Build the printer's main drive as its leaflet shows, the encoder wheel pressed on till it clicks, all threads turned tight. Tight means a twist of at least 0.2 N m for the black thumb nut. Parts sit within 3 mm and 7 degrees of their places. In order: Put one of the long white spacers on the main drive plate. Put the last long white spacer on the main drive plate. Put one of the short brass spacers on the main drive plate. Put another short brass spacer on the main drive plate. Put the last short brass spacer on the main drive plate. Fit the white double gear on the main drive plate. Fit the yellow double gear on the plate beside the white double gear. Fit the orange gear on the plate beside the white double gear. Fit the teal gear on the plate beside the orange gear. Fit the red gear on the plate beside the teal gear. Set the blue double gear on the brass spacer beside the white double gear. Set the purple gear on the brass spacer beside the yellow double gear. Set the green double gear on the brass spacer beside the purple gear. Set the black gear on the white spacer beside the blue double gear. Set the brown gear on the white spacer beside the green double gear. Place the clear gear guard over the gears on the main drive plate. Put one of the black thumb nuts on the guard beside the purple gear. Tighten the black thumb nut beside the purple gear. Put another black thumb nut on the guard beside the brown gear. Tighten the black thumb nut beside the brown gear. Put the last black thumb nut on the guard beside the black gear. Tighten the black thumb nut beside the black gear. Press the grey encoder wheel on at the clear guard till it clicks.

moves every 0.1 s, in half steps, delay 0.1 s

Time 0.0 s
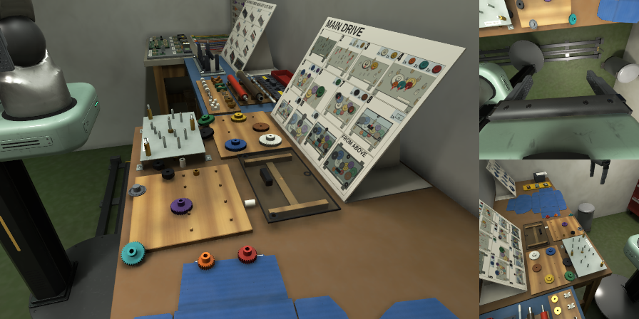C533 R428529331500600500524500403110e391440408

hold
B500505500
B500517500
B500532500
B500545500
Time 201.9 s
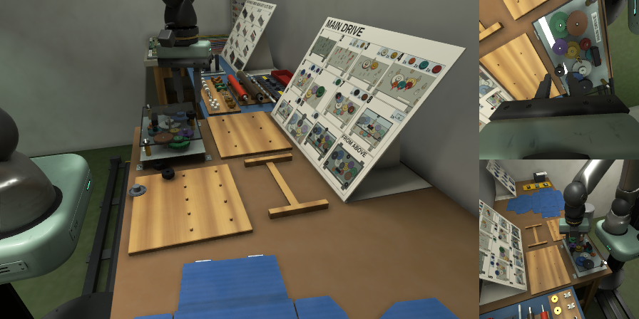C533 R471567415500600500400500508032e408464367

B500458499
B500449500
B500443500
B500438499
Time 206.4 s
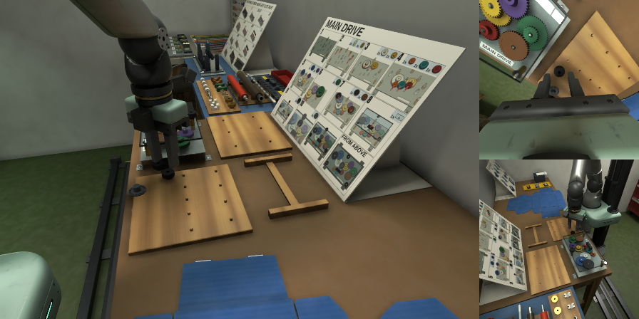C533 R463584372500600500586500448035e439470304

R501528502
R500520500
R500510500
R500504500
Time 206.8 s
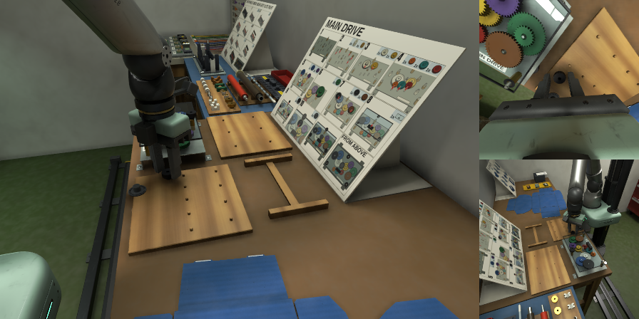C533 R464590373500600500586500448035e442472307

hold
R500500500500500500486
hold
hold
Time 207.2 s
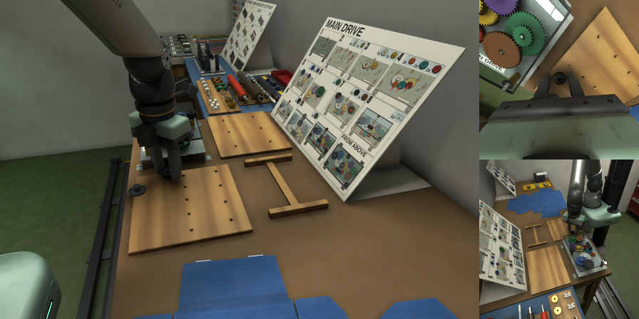C533 R464590373500600500586500448024e442473307

hold
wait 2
R500480500500494500500
R498460501500484500500
R493452508500454500500
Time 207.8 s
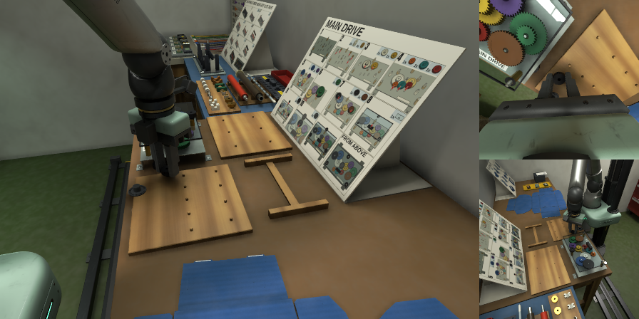C533 R464589373500600500587500450024e442472306

R487454515500422500500
R485462516500408500500
R483472517500402500500
R483478517500400500500
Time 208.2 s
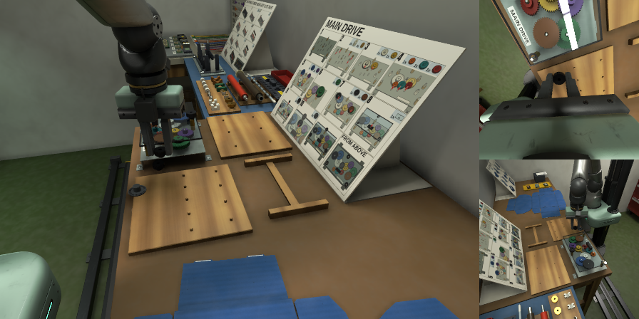C533 R461578376500600500600500508024e440470302

R483480517500400500500
R483480517500402500500
R483480517500402500500e524508495
R483482517500400500500e527510496
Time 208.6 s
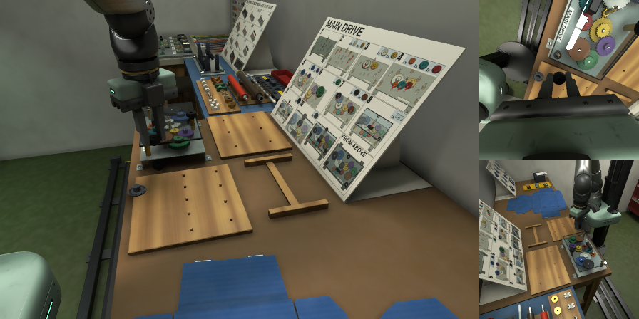C533 R457574379500600500573500568024e443471301

R486486518500400500500
R483490517500400500500
R483496517500402500500
R485500516500408500500
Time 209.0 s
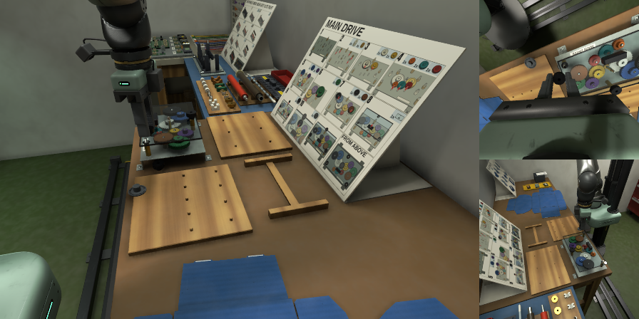C533 R453571383500600500495500600024e449473301

R487502515500416500500
R490502511500436500500
R494502507502460499500
R497500504502480499500
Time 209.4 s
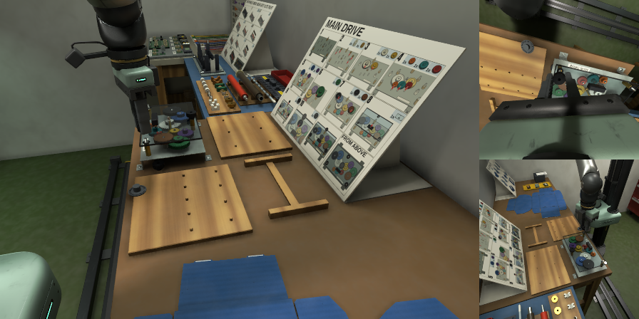C533 R451571386500600500443500582024e455477303

hold
hold
hold
R500510500
R500518500
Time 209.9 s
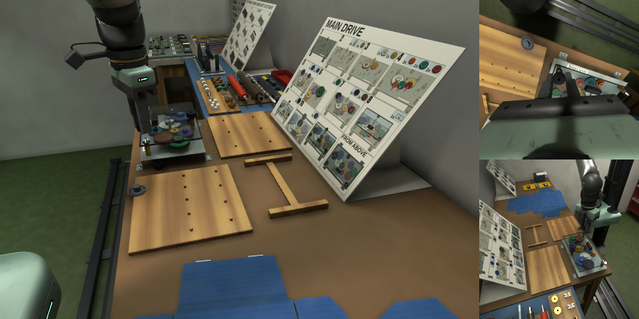C533 R451571386501600501438500579024e456477303

R500518500
R499514498
R499512498
R500510500
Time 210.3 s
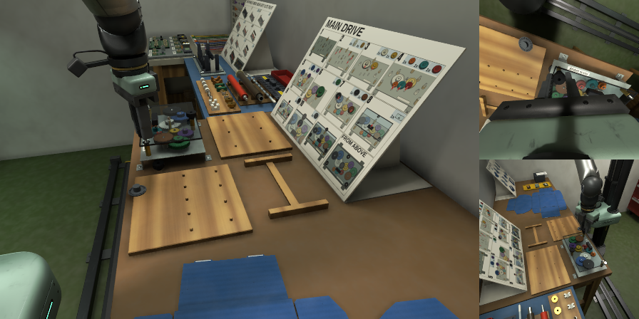C533 R450575386500600500438500579024e457478304

hold
hold
R500502500501546502500
R498502501501592502500
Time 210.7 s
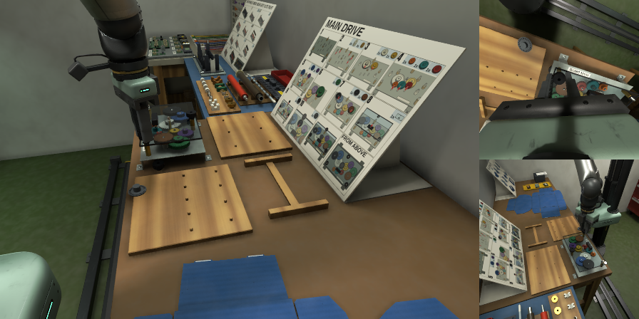C533 R450576386501600501438500579024e457478304

R498502501498608501500
R500502500498610501500
R500502500500610500500
R500502500500608500500
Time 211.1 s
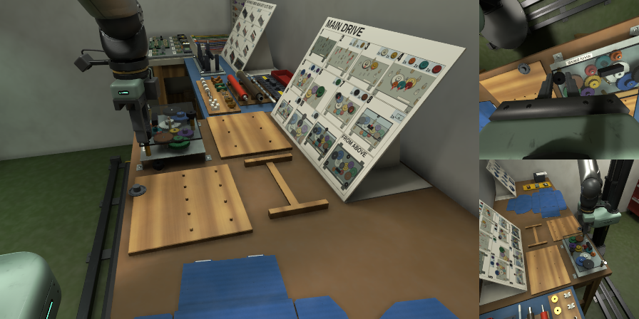C533 R450576386500600500510500599024e449475306

R500502500500608500500
R499502498500610500500
R499502498501610502500
R497502499501608502500
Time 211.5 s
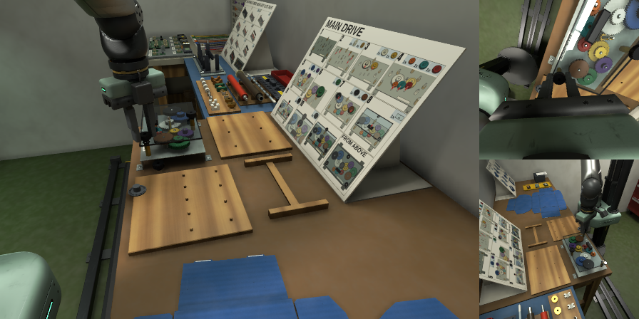C533 R451576386501600500581499559024e442473308

R497502499498608501500
R497502499499608503500
R497502499501610502500
R497502499499610503500
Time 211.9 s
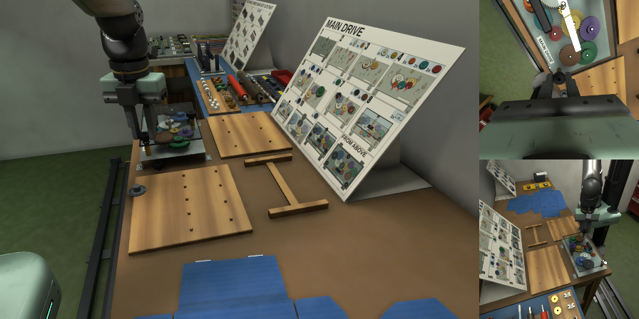C533 R451576386501600501598500480024e437471309

R497502499499608503500
R497502499501608502500
R496504500501608502500
R496504500501610502500
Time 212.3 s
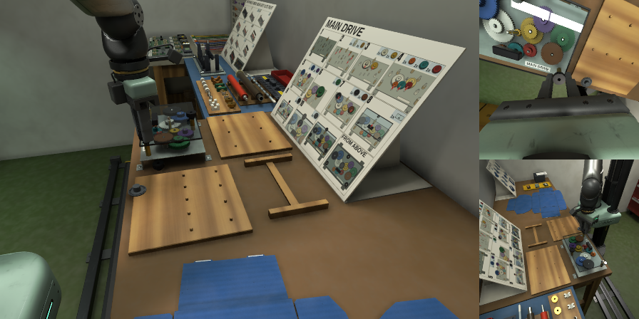C533 R451576386501600500551500414024e433471310

R496504500501610502500
R496504500501608502500
R496504500501608502500
R496504500501608502500
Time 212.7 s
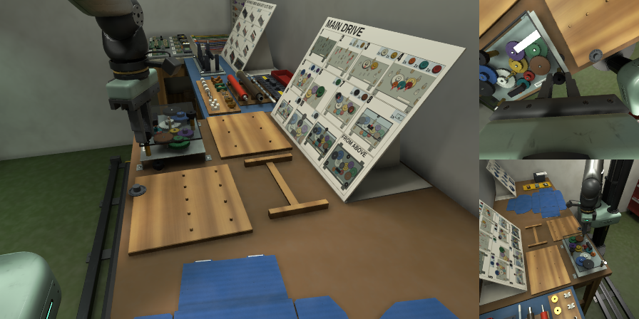C533 R451576386501600500470500405024e429470312

R496504502501608502500
R496504502501610502500
R496504502500610500500
R496504502500602500510
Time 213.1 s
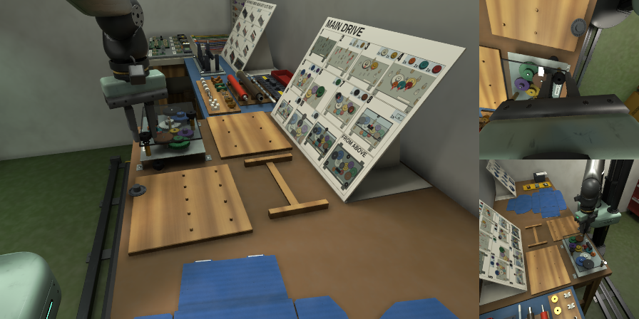C533 R451576386500600500409500459024e426470313

R496504502501562502507
hold
R502500499500502500500
R500500500500492500500
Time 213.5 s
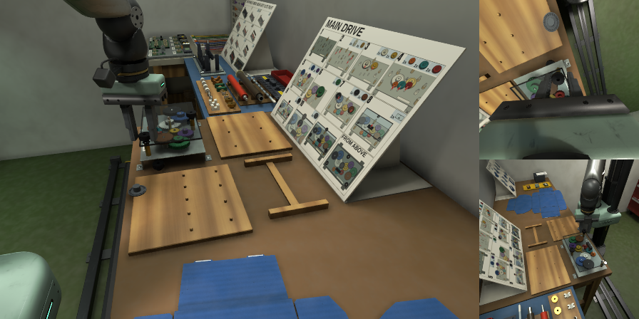C533 R450576386500600500400500506031e424470314

R500500500500454500500
R500500500500412500500
R500498500500394500500
R500498500502392499500
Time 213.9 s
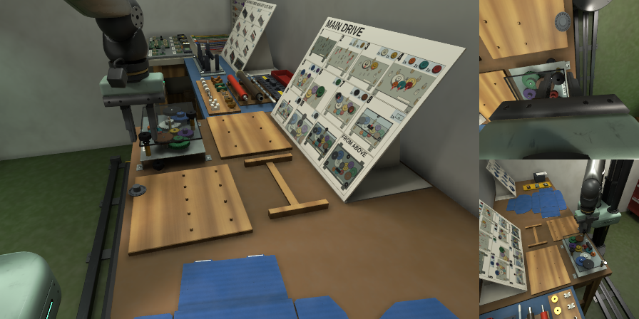C533 R450576386500600500402500482031e425470313

R500500500502390499500
R500500500500390500500
R500500500500392500500
R500500500500392500500
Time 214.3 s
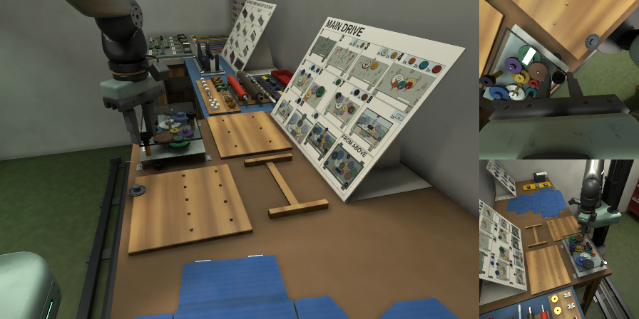C533 R450576386500600500457500410031e428470312

R500500500499390498500
R501500502500390500500
R500500500500392500500
R500500500500392500500e525502493
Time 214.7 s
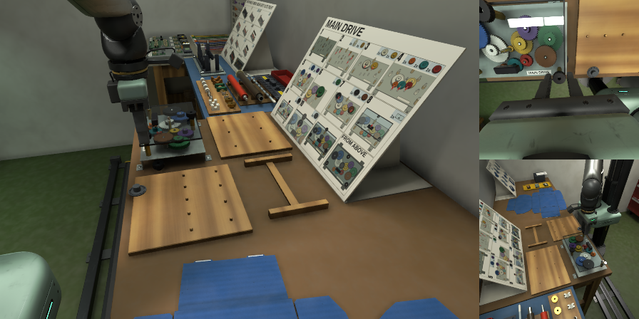C533 R450576386500600500538500408031e432471311

R500500500500390500500
R502500499500392500500
R498500501500392500500
R500500500500390500500
